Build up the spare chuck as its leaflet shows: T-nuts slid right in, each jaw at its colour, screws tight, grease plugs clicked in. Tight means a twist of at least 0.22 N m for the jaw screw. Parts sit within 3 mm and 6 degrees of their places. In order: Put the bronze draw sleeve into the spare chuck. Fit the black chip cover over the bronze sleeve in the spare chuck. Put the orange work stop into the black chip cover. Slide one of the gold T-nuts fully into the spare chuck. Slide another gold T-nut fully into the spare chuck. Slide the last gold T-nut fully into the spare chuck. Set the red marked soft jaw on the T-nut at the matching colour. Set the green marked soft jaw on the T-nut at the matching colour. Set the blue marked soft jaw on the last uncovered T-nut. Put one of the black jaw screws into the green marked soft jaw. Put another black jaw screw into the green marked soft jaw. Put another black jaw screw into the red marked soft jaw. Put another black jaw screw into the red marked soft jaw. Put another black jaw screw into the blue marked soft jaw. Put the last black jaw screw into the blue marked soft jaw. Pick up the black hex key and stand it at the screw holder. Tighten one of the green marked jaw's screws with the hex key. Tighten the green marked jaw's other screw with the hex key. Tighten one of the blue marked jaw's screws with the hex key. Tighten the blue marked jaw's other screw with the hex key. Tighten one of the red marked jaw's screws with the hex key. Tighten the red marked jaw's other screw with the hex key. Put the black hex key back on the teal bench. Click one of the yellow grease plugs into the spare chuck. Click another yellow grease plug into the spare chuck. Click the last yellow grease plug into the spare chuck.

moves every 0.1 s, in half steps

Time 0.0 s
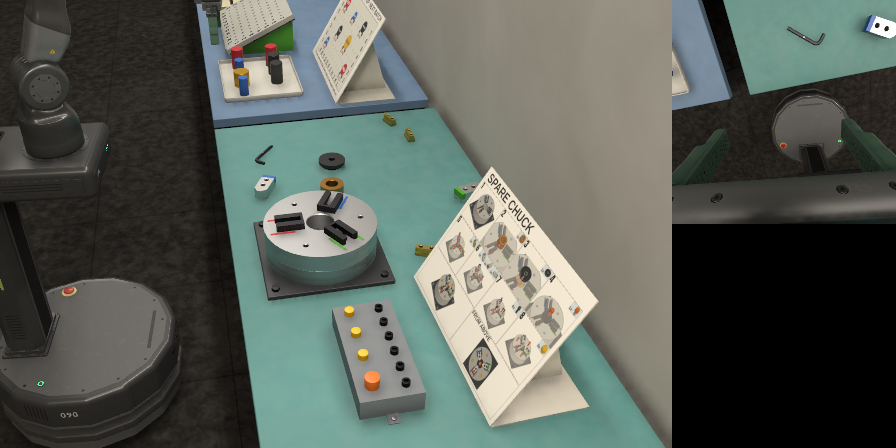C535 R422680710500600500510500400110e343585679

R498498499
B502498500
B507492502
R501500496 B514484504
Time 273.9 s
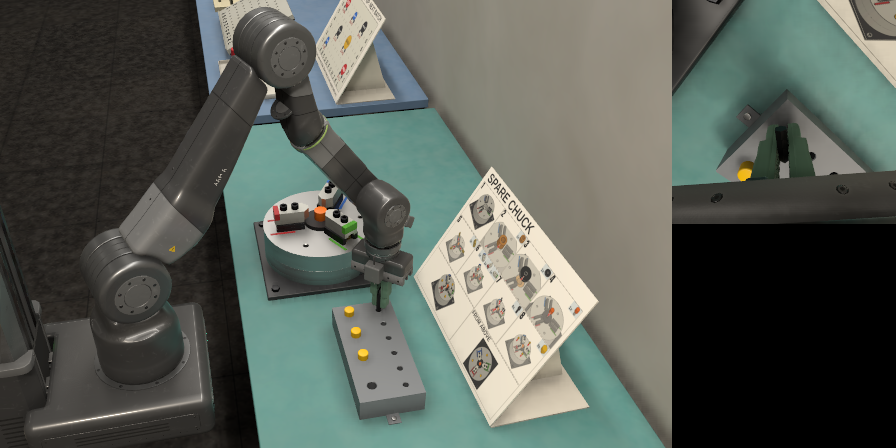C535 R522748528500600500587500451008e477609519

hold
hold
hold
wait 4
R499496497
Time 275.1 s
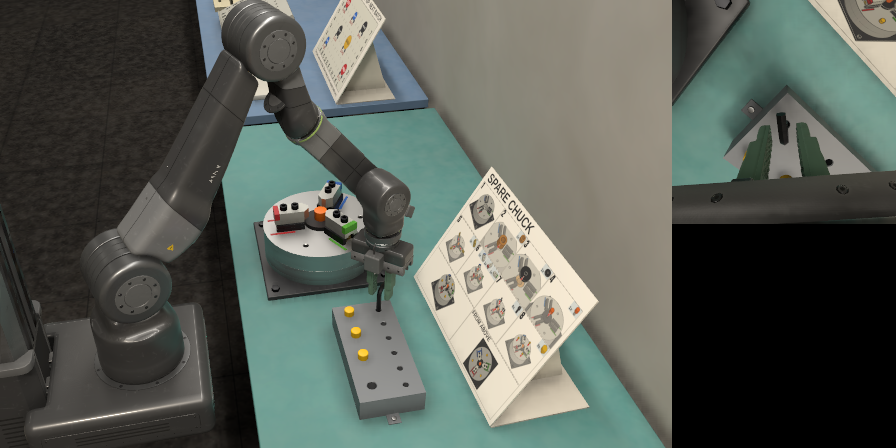C535 R522740528500600500587500451024e473605517

R496442499497490495500
R494454500493478489500
R489474501485454482500
R489490503477434475500
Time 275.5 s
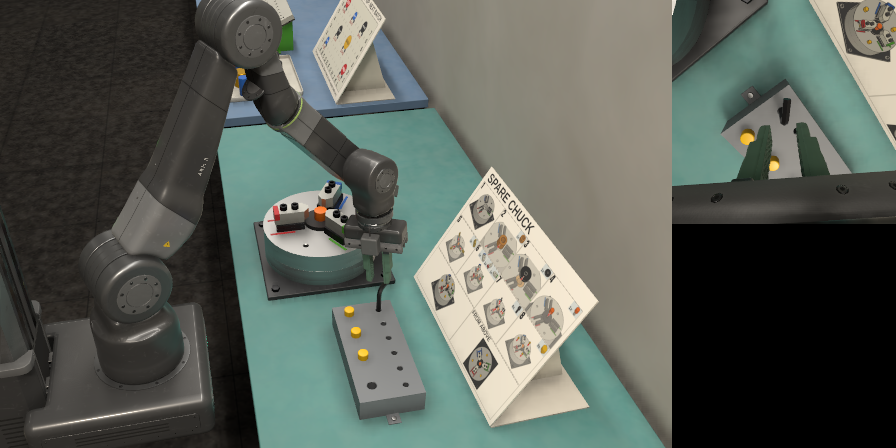C535 R521732529511599493596488475024e465599515

R484498503469424473500
R484500503462420475500
R482500503457420477500
R484500503452422480500
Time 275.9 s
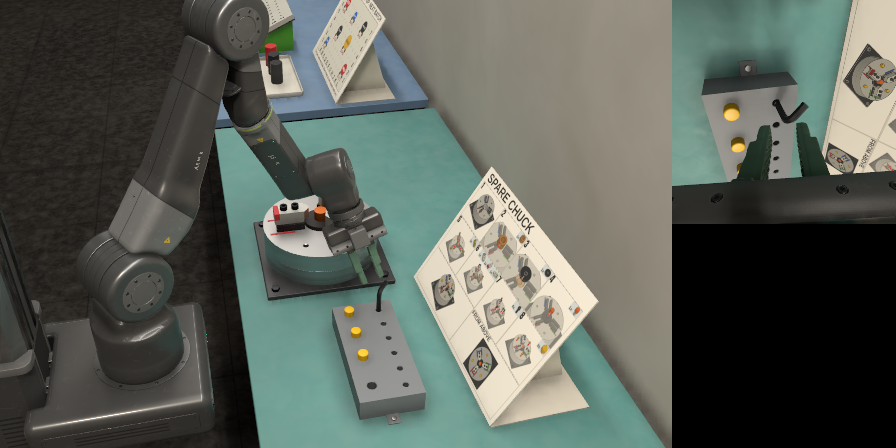C535 R517732529537591478588474539024e459599520

R484500505447426482500
R484500505444430486500
R486504504447440489500
R491510501454452491500
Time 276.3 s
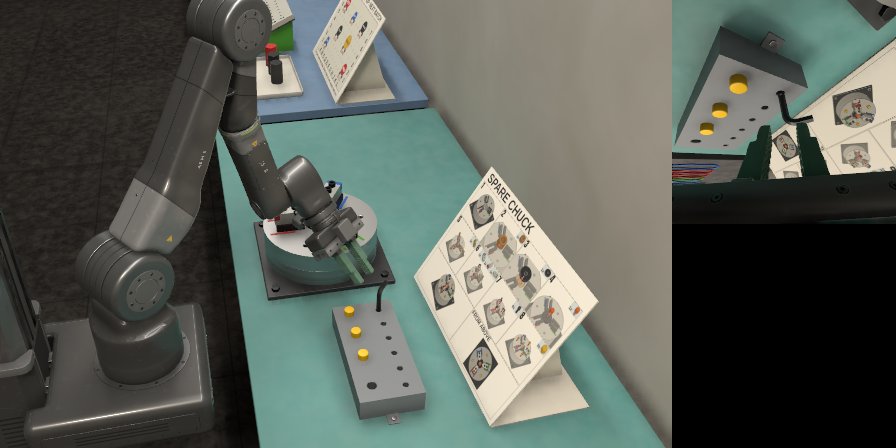C535 R514733531558575468556492582024e459603528

R498532499470472496500
R506550496486488498500
R516552489
R525544483
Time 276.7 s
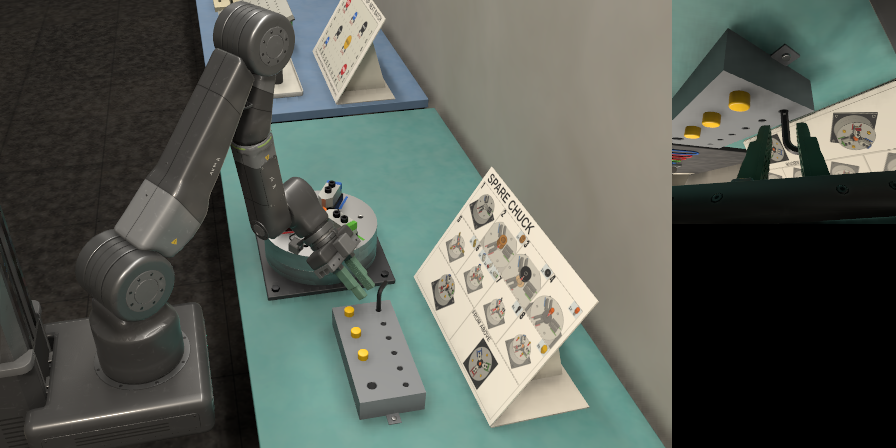C535 R517743529562570465548500588024e468612535

R527532483
R521524486502500501476
R509512490
R501502496500500500500
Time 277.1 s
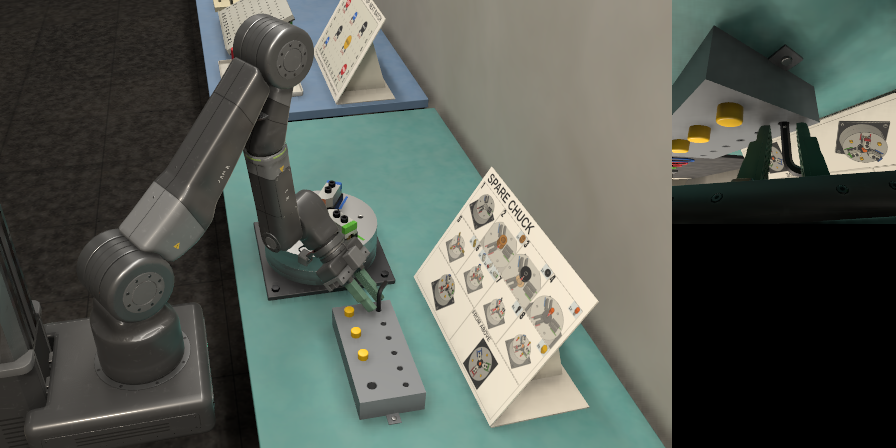C535 R520748527562571466548500588024e475617535

hold
hold
hold
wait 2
R499482497
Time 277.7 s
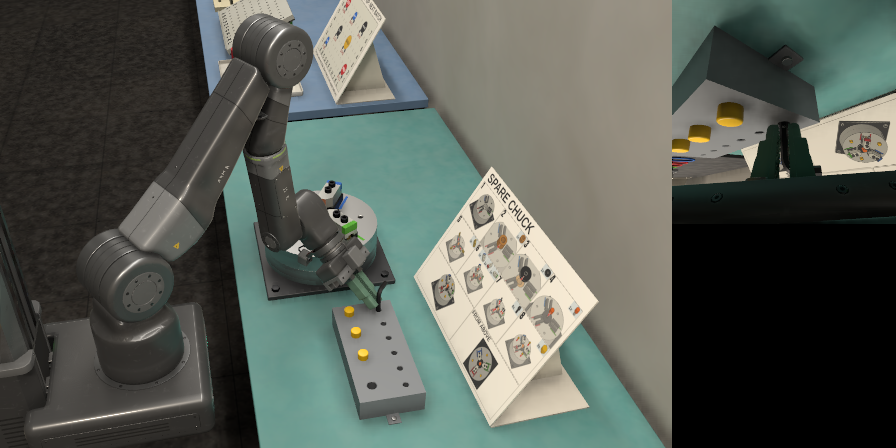C535 R520747527562571466548500587008e475617535

R499462497
R499432497
R499408502
R498396512504502499500
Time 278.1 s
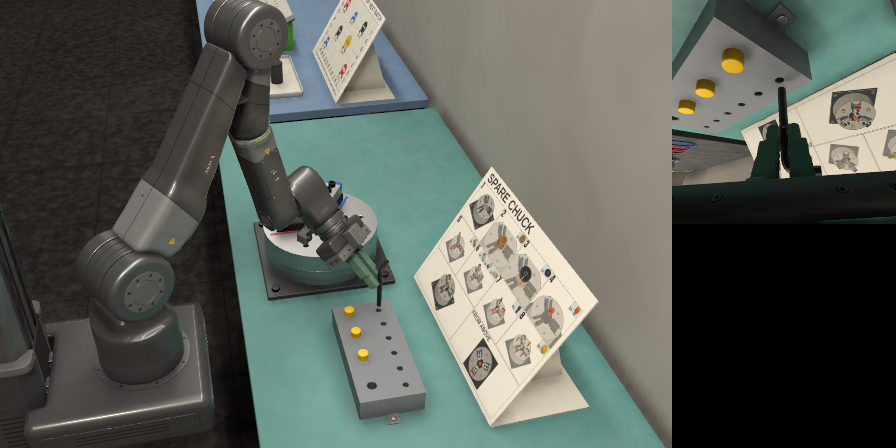C535 R521732528562571466548500588008e465606528

R499398527509504499500
R501418559517508499500
R504444590526512498500
R506478609532516498500
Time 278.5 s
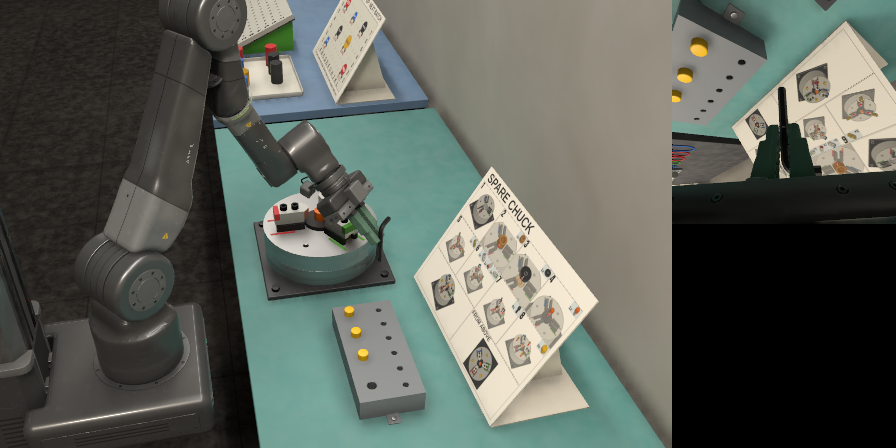C535 R521716543560575473554486583008e451597523

R506502618536516499500
R506514622536516499500
R507516620537516502500
R505518620537516504500
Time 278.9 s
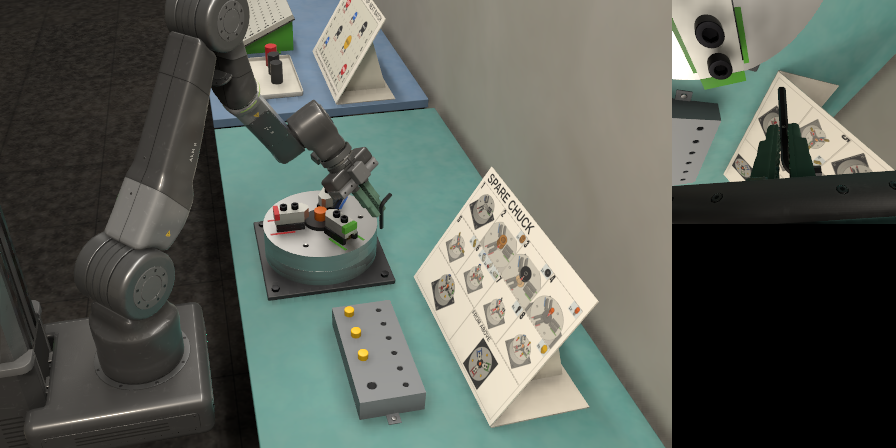C535 R523720569557581487564466568008e450601532

R505516620537518504500
R503516619537518504500
R499516618536518506500
R491516617536518506500
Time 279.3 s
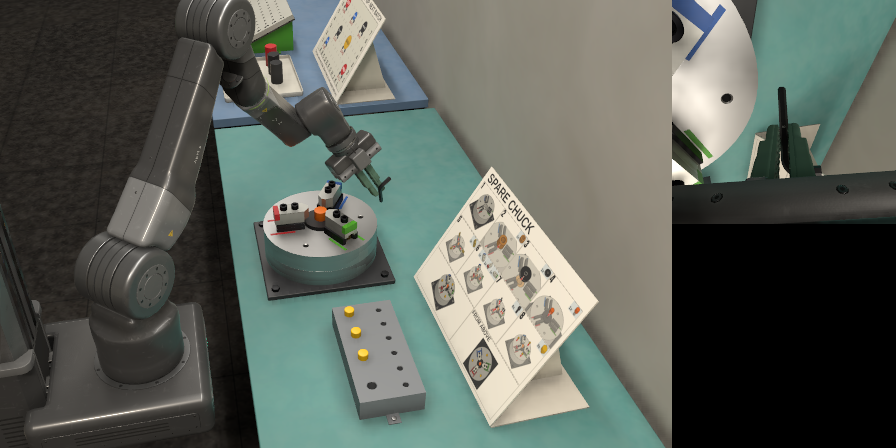C535 R523724596553585501574453547008e451609543

R482516618535518507500
R471516615535518507500
R461516611535520509500
R452516608535518509500
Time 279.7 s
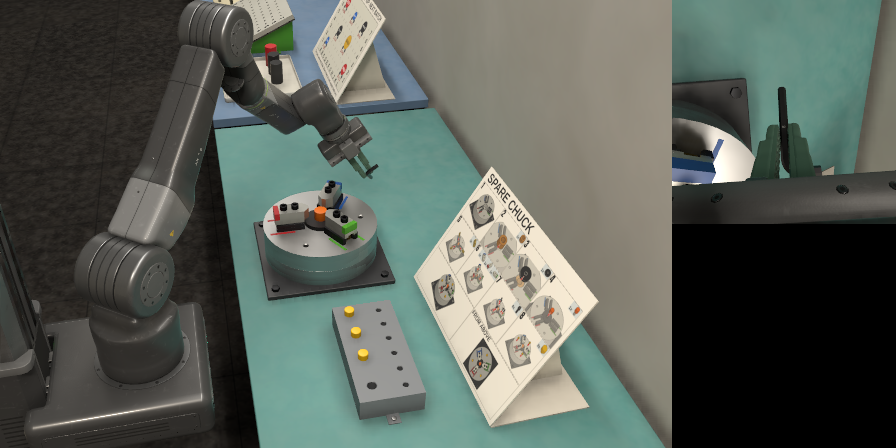C535 R517728621549586516583448523008e449617553

R442516605534518511500
R434516598534518513500
R425514593532516513500
R418514589530516512500
